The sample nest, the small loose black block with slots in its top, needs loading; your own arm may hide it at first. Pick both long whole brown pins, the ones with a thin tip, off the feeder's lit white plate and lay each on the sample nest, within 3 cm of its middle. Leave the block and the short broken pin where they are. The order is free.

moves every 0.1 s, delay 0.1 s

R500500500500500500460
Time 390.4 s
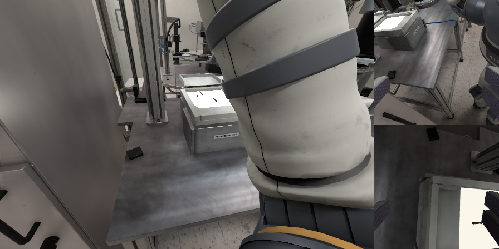C531 R526528358456588519476469592120e506479297 L437527250568551553547525415120e415511156

R501502505502499499460e497503505
R502505513504498497460e492508512
R502507520509496492500e483514514
R502508522516493487500e473520510
R502509521521490483460e465525504
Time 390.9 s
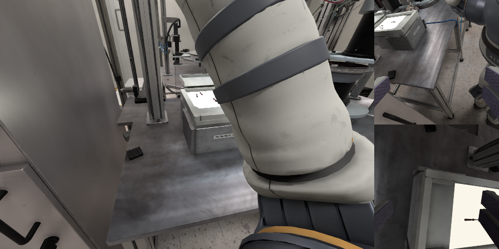C531 R527531365464589527467461586092e500485301 L437528250568551553547525415120e415511156

R502509520523489480460e466524497
R502509520522489478460e469520490
R501509519521489477460e472519486
R501510520520488477460e475519489
R502511522518486476460e479520494
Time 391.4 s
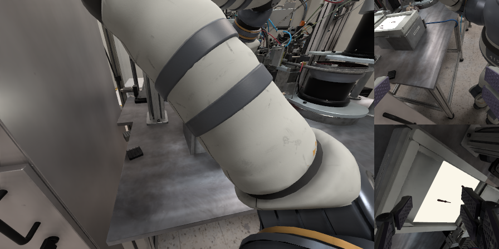C531 R528535375487582555435451558045e485495298 L437527250568551552547525415120e415511156

R504512527513483477478e489515505
R505516531506479478500
R505515533497478480500
R505514532489478482500
R504513530483478485500
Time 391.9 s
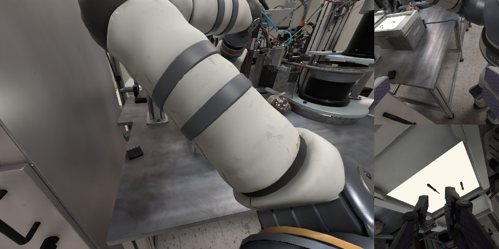C531 R530542390496583556406478526023e487500308 L437527250568551553547525415120e416511156

R503513528479479488500
R503513527477479490500
R504514526477479492500
R504516524479480494500
R504518522482482496500
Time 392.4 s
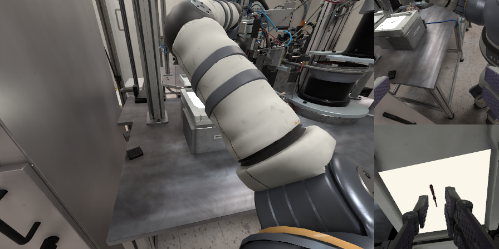C531 R531549404499598518400500493023e508506331 L437527250568551553547525415120e416511156

R503518517487487498500
R503518511493492500500
R502514506497496501500
hold
hold
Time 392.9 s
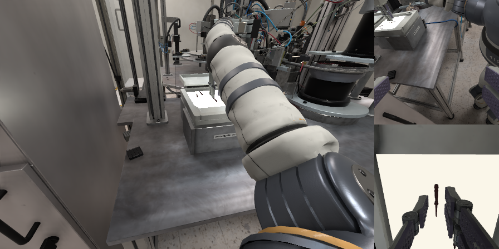C531 R533557409499600504402500480023e523515341 L437527250568551553547525415120e416511156

hold
hold
R500505501
R500510502500500500492
R499512501
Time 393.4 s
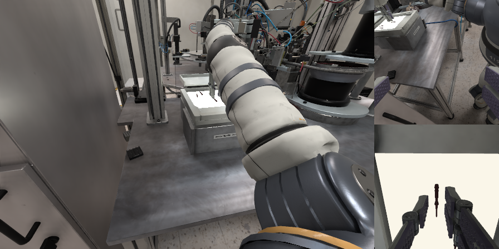C531 R533559409499600505402500480023e523515341 L437527250568551553547525415120e415511156

R499511500
R500508500
R500506500
hold
hold
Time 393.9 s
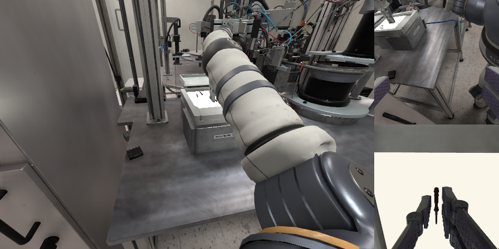C531 R532562409499600505402500480015e520516341 L437527250568551553547525415120e415511156

R500502500500500500485
hold
R501501501
hold
hold
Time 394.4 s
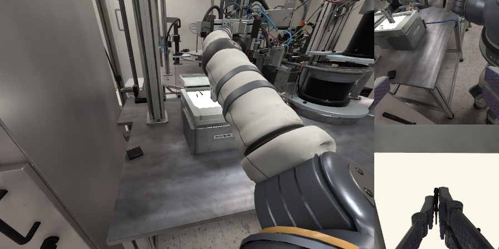C531 R532562409499600505402500480005e520516341 L437527250568551553547525415120e416511156

hold
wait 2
R500499500e502494498
R498492499
R493483496502500500500
R481476487505499502500
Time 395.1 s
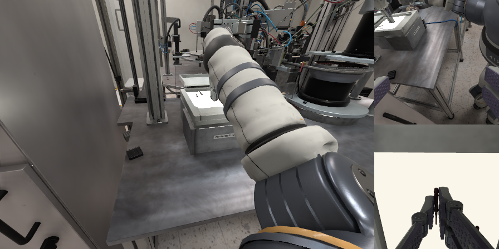C531 R532561409499600505402500480005e521515341 L437527250568551553547525415120e415511156

R468474479509498504500
R459479472514496505500
R457487469517495505500e445470442
R455494466520494506500e449476435
R453497466521493506500e458484434
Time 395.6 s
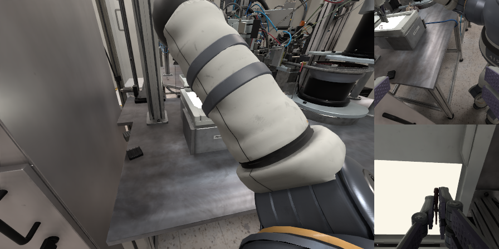C531 R512551395488594532404497472005e495497314 L437527250568551552546525415120e415511156

R451501465518493504500e465492436
R451505465512494502500e470501443
R451508467506494500500e476506452
R451511468501494497500e489499459
R450515469494493494500e503491472
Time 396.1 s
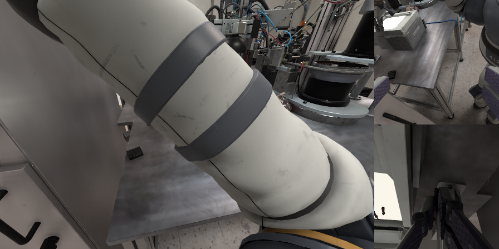C531 R487554378481585549408502461005e481496285 L437527250568551552546525415120e415511156

R449515470489493493500e507490486
R450520472484493492500e499502501
R452523474481493491500e490513512
R455531475479493491500e488518522
R459536477479493492500e492517529
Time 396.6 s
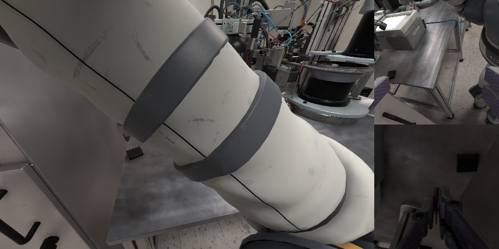C531 R464563365490596527413505451005e480496282 L437527250568551553547525415120e415511156

R468541482483494494500e496515530
R478540488489496497500e499512526
R488533494494498499500e502506519
R495525497497499500500
R498513500
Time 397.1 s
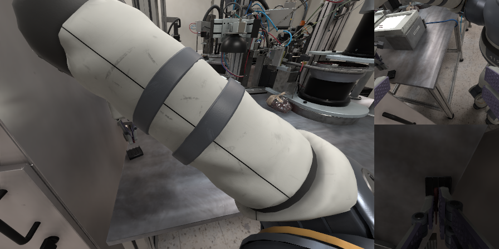C531 R451582358497600505417501444005e478504295 L437527250568551553547525415120e416511156

hold
hold
hold
hold
R502507501
R503515502
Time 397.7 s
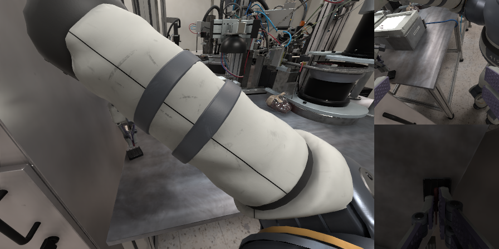C531 R451584358497600505417500444005e477504296 L437528250568551553547525415120e415511156

R503518502
R502516501
R501513500
R501511500
R500508500
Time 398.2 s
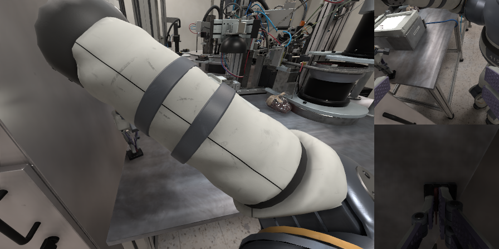C531 R452592358497600505417500444005e476507298 L437528250568551553547525415120e415511156

R500506500500500500510
R500503500500500500507
hold
hold
hold
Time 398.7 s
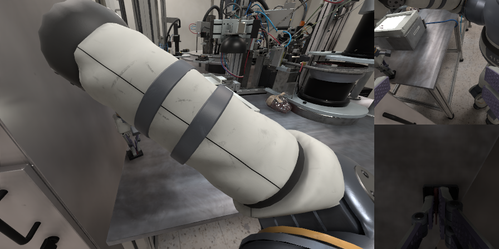C531 R452594358497600505417500444006e476508299 L437528250568551553547525415120e415511156

hold
R500501500
hold
hold
R501491501
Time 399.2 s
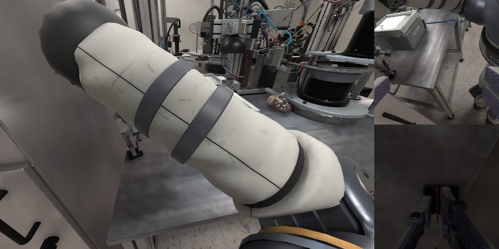C531 R452593358497600504417500444012e476508299 L437528250568551553547525415120e415511156

R503480503501500501511
R509466508507503503500
R515458513513506506500
R520458517518511510500e512472470
R523463520522514513500
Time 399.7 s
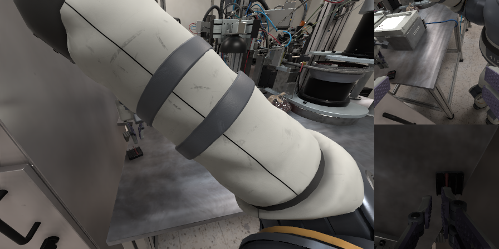C531 R458577363489597520413501451016e481497291 L437527250568551552546525415120e415511156

R525469522523516515500
R526472523523517516500
R526478523520516517500e526476493
R525482521517513516500e518485497
R527482524513513515500e509493501
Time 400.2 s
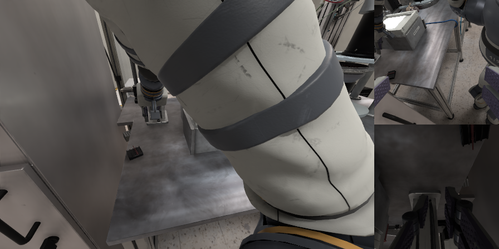C531 R471564374474577558404487474024e492485283 L437527250568551552547525415120e415511156

R533478531509516517500e508496510
R537477538503517518500e513495521
R539478541498517517500e514497528
R540480542495517515500e503505529
R541481543495519514500e491516531
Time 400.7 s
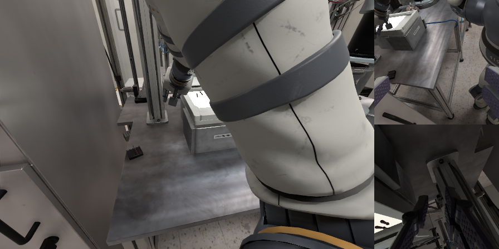C531 R489553393472567568408461501024e497484294 L437527250568551553547525415120e415511156

R540485543495519512500e485526534
R540488544495519511500e489529538
R541492544495519511500e503523541
R542495545497520511500e516516541
R540503542498518510500e521515539
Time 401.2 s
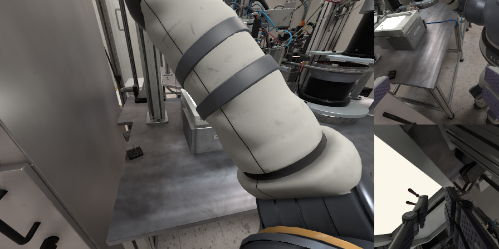C531 R508547413480570569422446532024e494493309 L437527250568551553547525415120e416511156

R533512536499513507500
R524517526500508504500
R514519515
R505515507
R500509502
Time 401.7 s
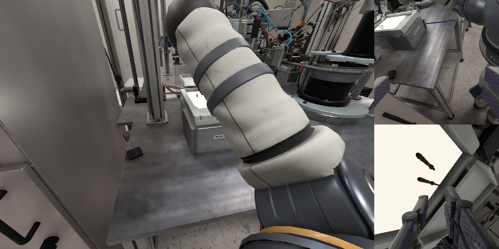C531 R521554427486570570433441545024e503501325 L437527250568551553547525415120e415511156

hold
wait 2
R500500500
R500501500500500500476
R500503500
R499507500
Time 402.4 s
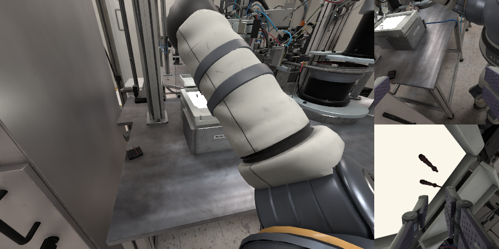C531 R521556427486569571433440545024e504501326 L437527250568551552547525415120e415511156

R499508500
R499508500
R500508500
R500511500
R500511500499500501500
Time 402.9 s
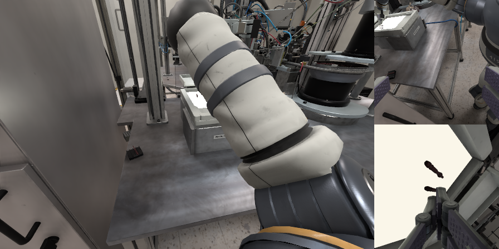C531 R521560427486569571433440545000e504502327 L437527250568551553547525415120e415511156

R500509500499501501500
R501505496499506500500e489505497
R502505491499513499500
R503505486498520499500
R504505483497524500500
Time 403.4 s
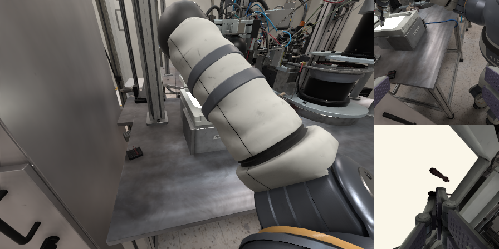C531 R522562425497569572442440555000e497504324 L437528250568551552547525415120e415511156

R504505484496524500500
R504504487497520500500
R503503492498512499500
R502501496
R501496499
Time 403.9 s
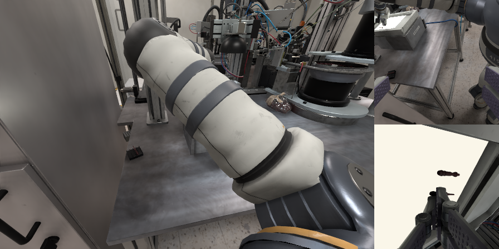C531 R523562419516572568459442571000e487510319 L437528250568551552547525415120e415511156

R500491500499499499500
R499489501494491496500
R499492501487482492524e517492511
R500494502484476490500e523493517
R500495502484473490500e526493517
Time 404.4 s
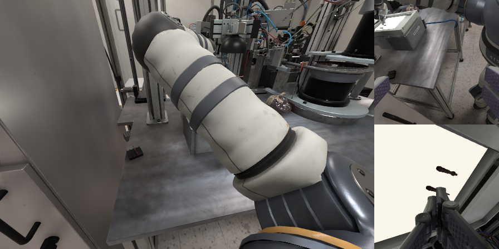C531 R523558419510580559440457567000e493507322 L437527250568551553547525415120e415511156

R499496502486472492500e529493518
R499498502487471493500
R499499503488471494500
R499499503488470495500
R499499502489470497500
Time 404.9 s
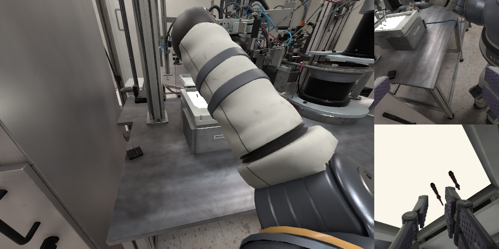C531 R522556420495592540408480535024e509506332 L437527250568551553547525415120e416511156

R499500502491470499500
R499500502493474500500
R500500502495481500500
R500500502497489501500
R499501501499496501500
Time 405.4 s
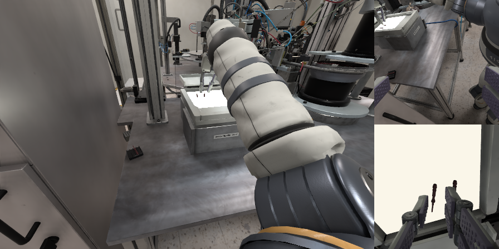C531 R522556421484596525401484499024e525513341 L437527250568551553547525415120e415511156

hold
R499500500
hold
R500500500500500500492
R500500500
hold
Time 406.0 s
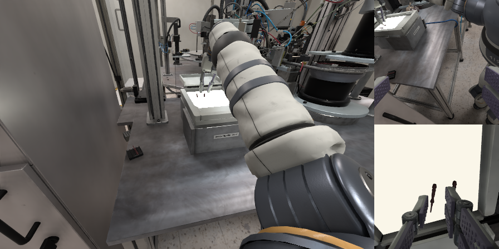C531 R522556421484596525401484499024e526513341 L437527250568551553547525415120e416511156

hold
hold
hold
R500503500499503500500
R500508499497509499500
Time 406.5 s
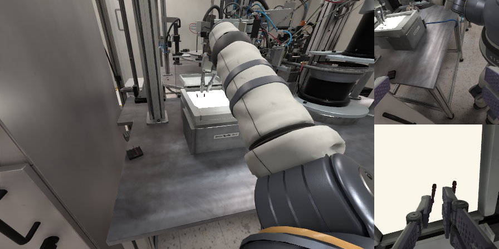C531 R522556421484596525401484499016e526513341 L437527250568551553547525415120e416511156

R500512498496512499500
R500512498498508499500
R501510499499504500500
R500508500
R500505500
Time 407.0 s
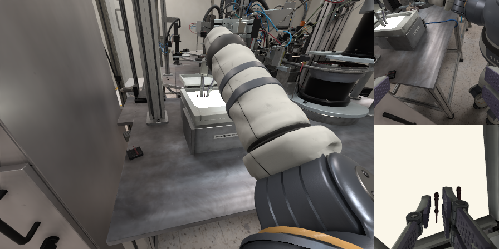C531 R522561421488597522402485513016e523515341 L437527250568551553547525415120e415511156

hold
R499503500
hold
R500503500500500500484
hold
hold
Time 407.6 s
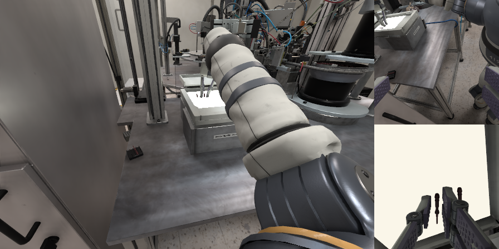C531 R522562421489597523402485512016e522514341 L437527250568551553547525415120e415511156

hold
hold
hold
hold
hold
R498493499
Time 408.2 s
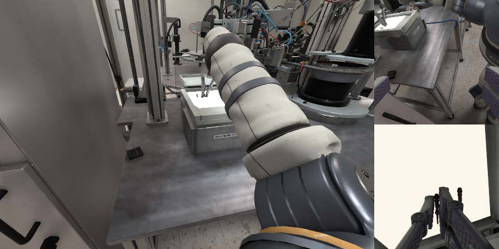C531 R522562421488597523402485512006e522514341 L437527250568551553547525415120e415511156

R495484496500499501500
R485475488504498501500e477476483
R476473478507497502500
R468477470512495502500
R466488465514493502500
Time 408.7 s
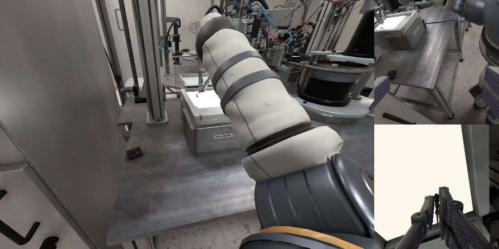C531 R517553416485595528402482509006e514505333 L437527250568551552546525415120e415511156

R464496462517491502500e460467440
R460501459518490502500e459480438
R459505458518490500500e455496440
R458509458515490498500e460504444
R457513458510490496500e468507449
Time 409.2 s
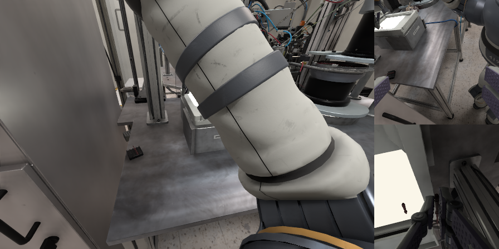C531 R496551395475580555403480486006e488492297 L437527250568551552546525415120e416511156

R456515459505489494500e475509454
R456517460499489492500e489502462
R455520461493489490500e505491474
R455521462488488488500e511487486
R455520463485487488500e505494496
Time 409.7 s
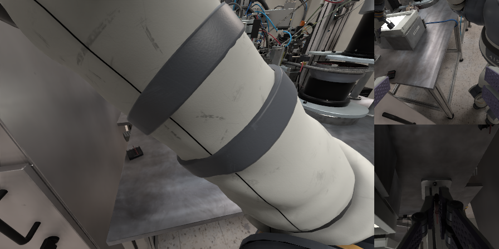C531 R476559376475580555405492469006e483492280 L437527250568551552546525415120e416511156

R456525464483487488500e499502505
R457529465482487489500e497505513
R462532468484488490500e497506519
R469532474488491494500e498505519
R478530482493495497500e499504517
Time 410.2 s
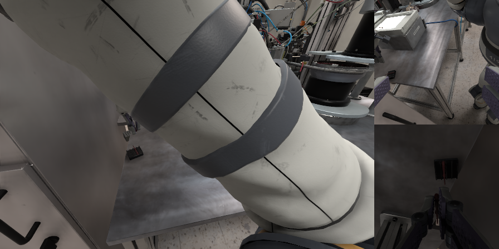C531 R455572358486595527413501450006e483493282 L437527250568551553547525415120e416511156

R486525489496497499500e501502515
R493516495e502500512
R498508499
R500502500
hold
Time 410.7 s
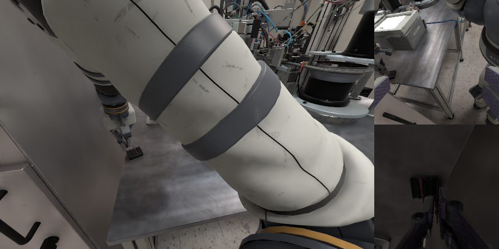C531 R448583352487597520416500445006e482495288 L437527250568551553547525415120e415511156

hold
R501507500
R503514500
R503518500
R502516501
